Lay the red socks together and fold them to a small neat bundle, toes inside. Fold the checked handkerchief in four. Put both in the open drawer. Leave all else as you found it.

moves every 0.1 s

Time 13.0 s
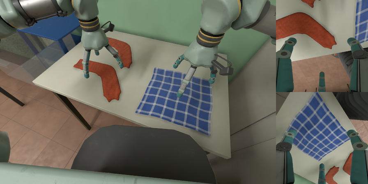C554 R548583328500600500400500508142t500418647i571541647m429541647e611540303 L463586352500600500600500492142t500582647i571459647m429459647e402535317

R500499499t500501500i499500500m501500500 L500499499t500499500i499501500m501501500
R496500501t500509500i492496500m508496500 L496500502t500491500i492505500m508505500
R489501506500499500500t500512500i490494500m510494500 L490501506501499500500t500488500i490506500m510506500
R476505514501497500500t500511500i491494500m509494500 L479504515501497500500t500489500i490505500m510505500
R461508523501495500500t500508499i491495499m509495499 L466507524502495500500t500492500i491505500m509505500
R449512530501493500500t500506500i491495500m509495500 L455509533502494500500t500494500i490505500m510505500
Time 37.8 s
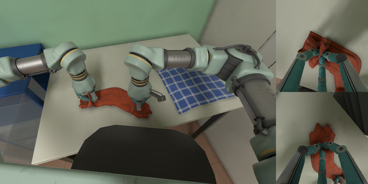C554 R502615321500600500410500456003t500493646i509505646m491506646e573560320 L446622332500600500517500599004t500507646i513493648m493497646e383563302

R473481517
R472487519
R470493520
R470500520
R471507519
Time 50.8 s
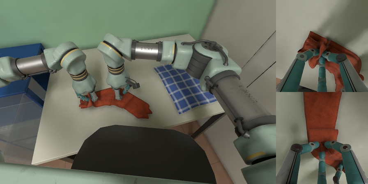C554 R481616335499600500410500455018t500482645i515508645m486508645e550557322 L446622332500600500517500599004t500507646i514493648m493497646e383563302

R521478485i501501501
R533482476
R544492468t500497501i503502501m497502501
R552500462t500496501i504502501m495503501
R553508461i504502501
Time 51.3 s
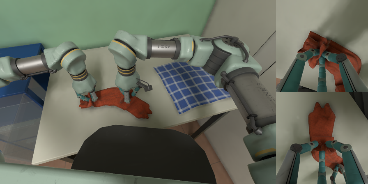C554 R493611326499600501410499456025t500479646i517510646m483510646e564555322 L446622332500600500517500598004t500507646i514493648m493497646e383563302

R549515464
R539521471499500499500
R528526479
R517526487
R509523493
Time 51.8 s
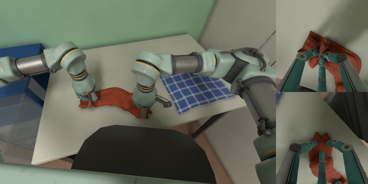C554 R508619316500600500410500456030t500477647i520511647m480512647e578562319 L446622332500600500517500598004t500507646i514493648m493497646e383563302

R505517497
R502511498
R501506499
hold
hold
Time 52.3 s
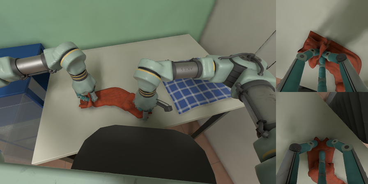C554 R509623315500600500410500456030t500477646i520511646m480511646e579565318 L446622332500600500517500599004t500507646i514493648m493497646e383563302

R500503500t500505500i496498500m504498500
R499503501
R498503501
R497502501t500504501i496498501m503498501
R497502501t500504501
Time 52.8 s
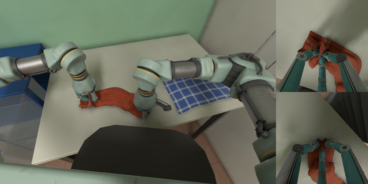C554 R508623316500600500410500456017t500484646i515508646m485509646e578565319 L446622332500600500517500598004t500507646i514493648m493497646e383563303

R497502502t500504501i497498501m503498501
R497503502t500505500i496498500m503498501
R497503502t500505500i496498500m503498501
R497503502t500505500i496498500m503498500
R497503502t500505500i496498500m503498500
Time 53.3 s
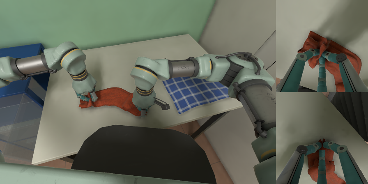C554 R507623317500600500410500456006t500490647i510506647m490506646e577565319 L446622332500600500517500598004t500507646i514493648m493497646e383563303

Rt500499500i495497500m504498501
R498503501i499499499m504497500
Rm504497500
R499503500t500507497i492496496m506496496
R499500500t500518490i478488486m519489486
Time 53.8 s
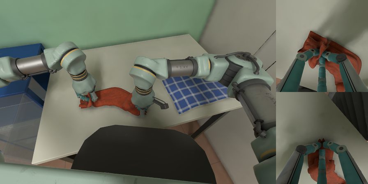C554 R506623318500600500410500456004t500489647i510505647m493505646e576564319 L446622332500600500517500599004t500507646i514493648m493497646e383563303

R497495501t500527483i468482474m529483474
R493486504t500529480i466481469m532481470
R489477507
R484471511i466481470
R481470513t500528481
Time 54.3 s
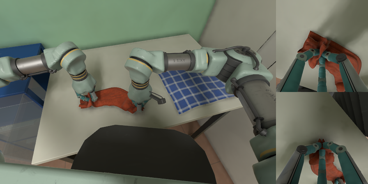C554 R502617320500600500410500456002t500491646i509505646m493505646e573561320 L446622332500600500517500599004t500507646i514493648m493497646e383563302

R477472516
R475477518
R472483520
R471490521
R471498521
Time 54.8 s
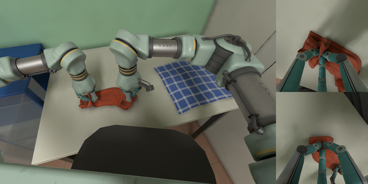C554 R491610328500600499410500456002t500491646i509505646m493505646e562554322 L446622332500600500517500599004t500507646i514493648m493497646e383563302

R471506520
R474513518
R477518515
R484517511
R489514507
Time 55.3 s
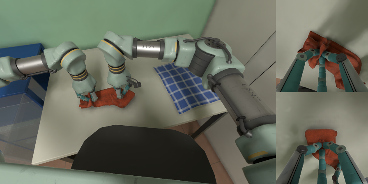C554 R482615335500600499410500456002t500491646i509505646m493505646e551556322 L446622332500600500517500599004t500507646i514493648m493497646e383563302

hold
R498503501
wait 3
Rt500527481i467481470m531481471
Rt500516489i478487482m520487482
Rt500493498i501501496m497501496
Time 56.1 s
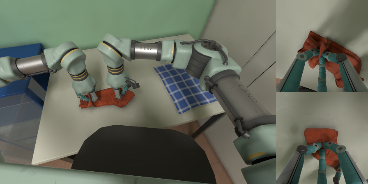C554 R481617335500600500410500456003t500491646i509505646m493505646e550557322 L446622332500600500517500598004t500507646i514493648m493497646e383563302

Rt500478500i519511500m479511500
Rt500474501i523514501m476514501
Ri522513502m478513502
Rt500492500i510506501m490506501
Rt500499500i502502500m498502500
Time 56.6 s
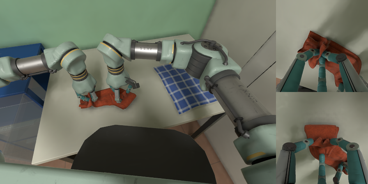C554 R481617335500600500410500456055t500464646i531517646m469518646e550557322 L446622332500600500517500598004t500507646i514493648m493497646e383563302

hold
R500499500m501499500
R499499500
hold
R499499500
R499498500
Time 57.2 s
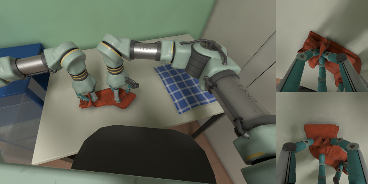C554 R480617336500600500410500456054t500465646i530518646m470517646e549557322 L446622332500600500517500598004t500507646i514493648m493497646e383563302

R499498501
R499497501
R499496500
R500488499
R502479498
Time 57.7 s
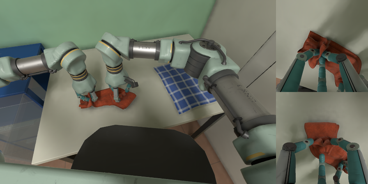C554 R479616336500600500410500456054t500465646i530518646m470517646e548557322 L446622332500600500517500599004t500507646i514493648m493497646e383563302

R508470500500497500500 L503494499500502500500
R517466501500492500500e513479502 L507489499500504500500
R532472507500483500500 L513479498500508500500
R546480511500474500500 L520471498500511500500
R558489516500467500500 L527466498500515500500
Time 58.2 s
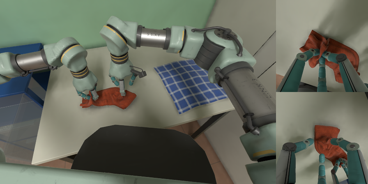C554 R487605338500600500418500443054t500465646i530518646m470517646e556549322 L449617332500600500524500597004t500507646i513493648m493497646e385560305

R565494518500462500500 L532466497500518500500
R568497520500460500500 L536469497500521500500
R569498520500459500500 L538474497500523500500
R569497520500458500500 L540480497500525500500
R569497520500458500500 L541486496500525500500
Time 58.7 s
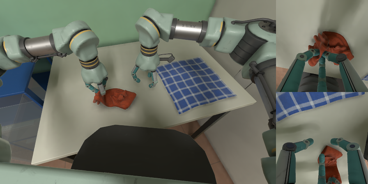C554 R513604346500600500459500409054t500465646i530518646m470517646e578543319 L462606331500600500550500587004t500507646i513493648m493497646e395553314

R569498520500458500500 L541493496500525500500
R569498520500459500500 L541500496500525500500
R569498520500459500500 L541508497500525500500
R569497520500459500500 L540515496500524500500
R569498519500458500500 L536522497500522499500
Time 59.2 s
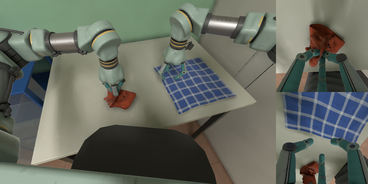C554 R540604355500600499514499401054t500465646i530518646m470517646e596538312 L478606330499600500577501564004t500508646i512492648m493497646e409551322

R568497520501458500500 L532525497500519499500
R566498519501459500500 L524524497501515499500
R561498518500462500500 L516518498501510500500
R549498514500469499500 L508511498501506500500
R535498510500477499500
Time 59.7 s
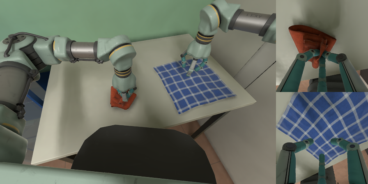C554 R565603363500600499563500422054t500465646i530518646m470517646e606536306 L488615330499600500588501548004t500508646i512492648m493497646e418556326

R520498505
R509498502
hold
hold
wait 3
R498498499
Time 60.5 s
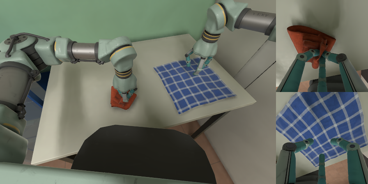C554 R571603365500600500571499430054t500465646i530518646m470517646e607535305 L488615330500600500588500547004t500508646i512492648m493497646e418556326

R497498499 L499499500
hold
hold
R499499499 L499499499
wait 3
Lt500505501i498502499m497497501
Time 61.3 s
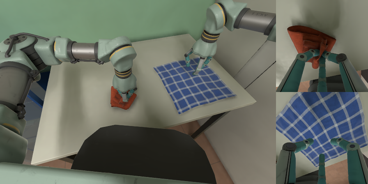C554 R570603365500600500571499430054t500465646i530518646m470517646e607535305 L488615330500600500588500547004t500508646i512492648m493497646e418556326

Lt500515501i506498498m488491501
Lt500522499i515493497m479485500
Lt500529498i522489496m473482498
Lt500516499i522488497m483490499
Lt500506500i510495500m494497500
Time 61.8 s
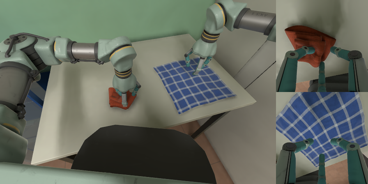C554 R570603365500600499571499430054t500465646i530518646m470517646e607535305 L488616330500600500588500547056t500537645i530483644m468481645e418556326

Lt500498501i501499502
Li496502502m503502501
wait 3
L500498499
hold
L500497499
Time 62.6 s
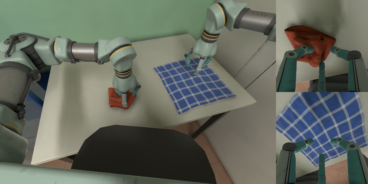C554 R570603365500600499571499430054t500465646i530518646m470517646e607535305 L488615330500600500588500547053t500535646i530483646m470483646e418556326

hold
L499497499
hold
L500495499
L500492498
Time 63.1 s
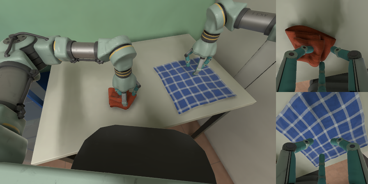C554 R570603365500600499571499430054t500465646i530518646m470517646e607535305 L488615330500600500588500547053t500535646i530483646m470483646e418555326

L502484498
L503476497
L504470497500503500500
L504468499500507500500
L503473503500516500500
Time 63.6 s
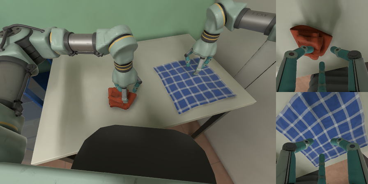C554 R570603365500600499571499430054t500465646i530518646m470517646e607535305 L489606329500600500590500545053t500535646i530483646m470483646e419550326

L503481508500525500500
L502490511500534500500
L502496513500539500500
L501498514500541500500
L501499515500542500500
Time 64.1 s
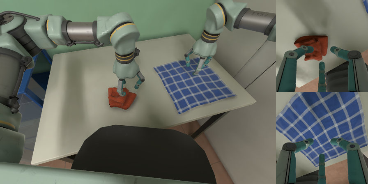C554 R570603365500600499571499430054t500465646i530518646m470517646e607535305 L490602334500600500600500503053t500535646i530483646m470483646e420542326

L501498515500543500500
L501499515500543500500
L501498515500542500500
L501499514500539500500
L501499512500533500500
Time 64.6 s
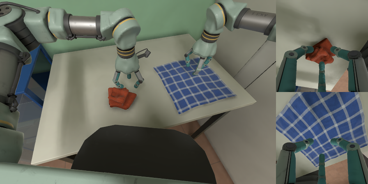C554 R570603365500600499571499430054t500465646i530518646m470517646e607535305 L491602340500600500588500452053t500535646i530483646m470483646e422538326

L501499509500525500500
L500499504500515500500
hold
hold
hold
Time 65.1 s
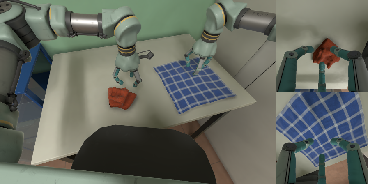C554 R570603365500600500571499430054t500465646i530518646m470517646e607535305 L491602342500600500571500430053t500535646i530483646m470483646e423536326

hold
B501498500
B503490501
B507476503
L503499500 B511461505
B515450506
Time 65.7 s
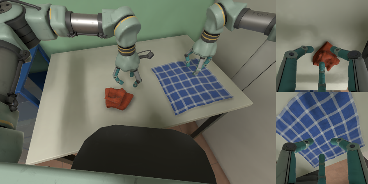C554 R571602365501600500571499430054t500465646i530518646m470517646e612535306 L492602343501600500572500430053t500535646i530483646m470483646e428536327

B517442507
B518438507
B518439507
B517445507
B514453506
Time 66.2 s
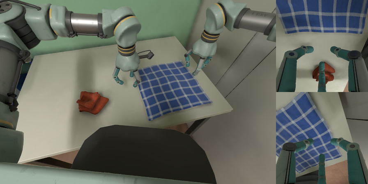C554 R570603365500600499571500430054t500465646i530518646m470517646e606535305 L491602343499600500572500430053t500535646i530483646m470483646e422536326

B510464504
B506478502
hold
hold
hold
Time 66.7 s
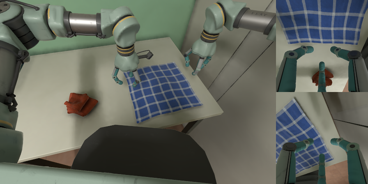C554 R569603364500600499571499430054t500465646i530518646m470517646e605535305 L490602342500600500572500430053t500535646i530483646m470483646e421536326

hold
R504500499500500501500
hold
R501499499
hold
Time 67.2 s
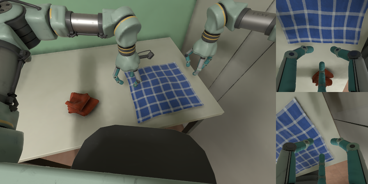C554 R570603365500600499571500430054t500465646i530518646m470517646e607535305 L491602343500600500572500430053t500535646i530483646m470483646e423536326

hold
R499503498 L498504499
R500510498 L499512499
R500523497 L500525498
R500533497 L500536498500501500500
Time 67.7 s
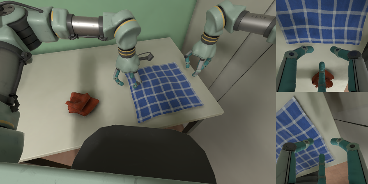C554 R570606365500600500571500430054t500465646i530518646m470517646e607537305 L491605343500600500571500430053t500535646i530483646m470483646e423538327

R500539496501501500500 L500541498
R500539496 L499542498
R499533496 L499535498
R499526497 L499528498
R499517498 L499518499
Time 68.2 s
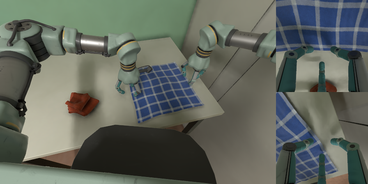C554 R570620363500600500571500429054t500465646i530518646m470517646e608546305 L491620342500600500571500429053t500535646i530483646m470483646e424548327

R500510499 L499511499
R500505499 L499505499
Li500500501
Rt500502500i497498500m503499500
Rt500506499i493496499m507497499 L499502499500500500500
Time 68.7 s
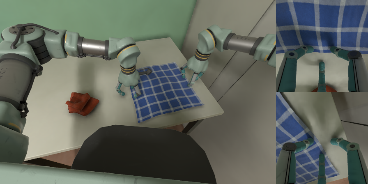C554 R570623364500600501571501429053t500465646i530517646m470517646e608547306 L491623343500600500571500429053t500535646i530483646m470483646e424550328

Rt500509498i489494497m510495497
Rt500507498i492495498m508496498
Rt500504499i497498499m504498499 Lt500500501
Rt500501501i501500501m500500502
Rt500500501i502501501m498501502 Li500499501
Ri502501501 L499502499
hold
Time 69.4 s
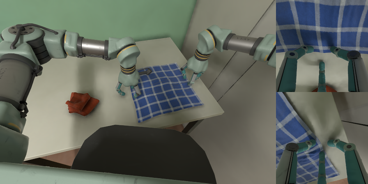C554 R570623364499600501571501429036t500472646i522513645m478512645e608548306 L491623343501600500571500429053t500534647i530483647m470483646e423550328

R500500499t500505499i495497499m504498499 Lt500494500i495502500m504502500
R499500499t500515495i483490493m516491493 L500502499
Rt500524490i472484484m527485484 L501502499t500494500m504502500
R498499498t500525488i472484481m528484481 L501502499t500495500i495502500m504502500
R497498498t500517492i481489487m519489487 L501502499t500495500i496503500m504502500
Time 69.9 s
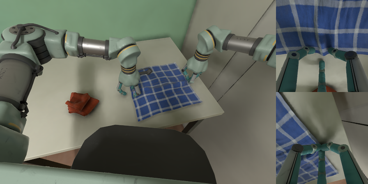C554 R570624363500600500571500429000t500491639i505501637m494503637e608548306 L492623343501600500571500429040t500527647i524485646m475485646e424550328

Rt500513494m517491490 Lt500495500i496503500m504502500
R497498499t500514493i483492489m518490489 L501502499t500495500i496503500m504502500
R497499499t500516491i481491487m519489487 Lt500496500m504503500
R497499499t500519489i478489485m522488484 L501502500t500496500i497502500
R497499498t500520489i477488484m523487483 L501502500t500496500i497502500m504502500
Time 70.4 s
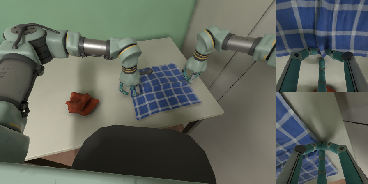C554 R569624363500600500571500429000t500492642i505501640m495503640e607548306 L492623343500600500571500429027t500519646i519489646m480489646e425550328

R497499498t500520488i476488483 Lm504502500
R497500498t500521487i475488481m524486481 L502502499t500497501i497502501
R497500499i474487480m525487480 Lt500497501m504502501
R497499499t500521486i474487479 L502502499t500497501i497502501
Rm525487479 L501502499t500496500i497502500m504502500
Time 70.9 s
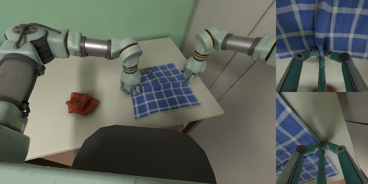C554 R568624363500600500571500429000t500493644i505502642m495502642e607548306 L493623343500600500571500429017t500514646i515491646m485491647e425550328

R497499498t500500502i502502504m498502504 L501502500t500496500i496503500m505503500
Lt500496500
Rt500500502i501501503m499501503 Lt500496501i497502501m504503500
Rt500503501i497499501m502499501 L500502499t500496501i497502501m504503500
R500499499t500504500i496498500m503498500 L499499499t500496500i497502500m504503500
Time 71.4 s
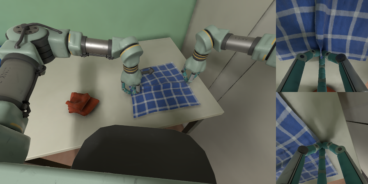C554 R568623363500600501571501429000t500493647i507504647m493504647e607547307 L494623344500600500571500429006t500507647i510493647m489493647e426550329

Rt500505500i495497500m504498500 Lt500500499i496503500m505503500
Rt500506499i494497499m505497500 Lt500500499i495504499m506504499
Rt500507499i493496499 Li494504499m502501498
R500501499t500506497i494496496m506496497 Li494504499
Rt500518490i479487485m520488486 Lt500498499i497501499m503502498
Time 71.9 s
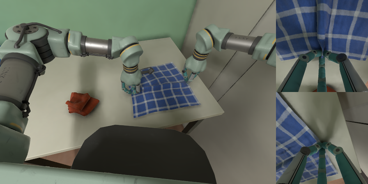C554 R568622363500600501571501429000t500493649i506504649m494504648e607547306 L493623344500600500571500429004t500510647i508495648m491494647e426550329

Rt500528481i467481471m532481472 L500501499t500487493i484509489m517510490
Rt500532477i462478464m536479465 Lt500477486i473516478m529517479
Lt500471480i466520468m534520469
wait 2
R500497499i464479465 Lm531519471
R500493499t500523483i471482473m528483474
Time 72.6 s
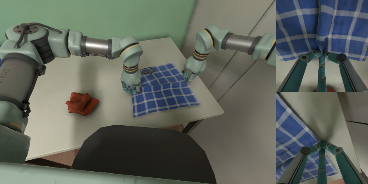C554 R568623363500600500571500429000t500495648i505504648m495503648e607547306 L494623344500600500571500429000t500508646i507495647m495496645e426550328

R499488499t500499495i495496491m505497491
R498485499t500475499i520511499m480511499
R498488498t500470501i526515500m476514500
R498492499t500477501i524514502m476514502
R498497499t500488500
